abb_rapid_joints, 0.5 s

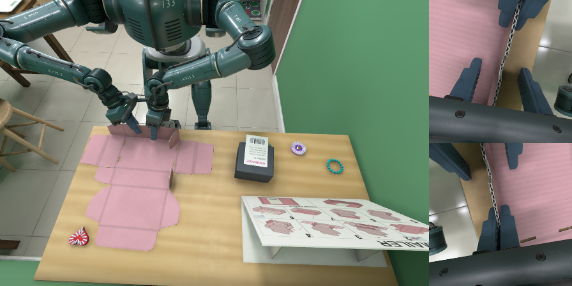R joints 96 43 -111 125 67 -52 -1, 405 -72 39, 28 36 -89, 96 -5 28, 3. L joints 103 20 -116 115 73 -53 8, 407 -6 32, 26 -25 -93, -96 4 -28, 49. Torso joints 265. Base. Camera 793 223 670, -48 -1 -88, -3 100 1
T_ROB_R: MoveAbsJ [96.2,43.5,-110.7,125.4,67.3,-51.6,-0.6], vmax, fine, tool0;
T_ROB_R: g_MoveTo 2.8;
T_ROB_L: MoveAbsJ [102.9,20.2,-115.8,115.3,72.7,-53.2,7.7], vmax, fine, tool0;
T_ROB_L: g_MoveTo 49.1;
Set_torso [265.2];
Set_base [0.0,0.0,0.0];

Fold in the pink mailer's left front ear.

T_ROB_R: MoveAbsJ [96.0,43.2,-110.9,125.2,67.4,-51.6,-0.9], vmax, fine, tool0;
T_ROB_R: g_MoveTo 0.4;
T_ROB_L: MoveAbsJ [102.6,19.5,-115.5,114.4,73.2,-53.3,7.4], vmax, fine, tool0;
T_ROB_L: g_MoveTo 0.0;
Set_base [-0.1,0.2,0.0];
